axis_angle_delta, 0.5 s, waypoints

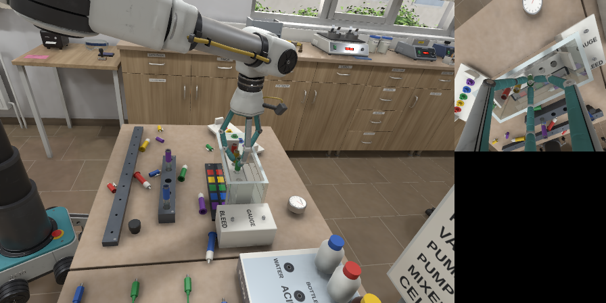R 563 -530 110, 0 0 -100, -100 -4 0, 18, tips 0 -14 199, 14 8 199, -14 9 199. Base. Camera 151 -961 526, 54 63 -55, 80 -59 10

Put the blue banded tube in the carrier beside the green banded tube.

position: -1.0 0.0 5.2; gripper: 2.9; thumb: 0.0 -0.7 0.0; index: 0.4 0.2 0.0; middle: -0.5 0.2 0.0
base: 0.0 0.0 0.0
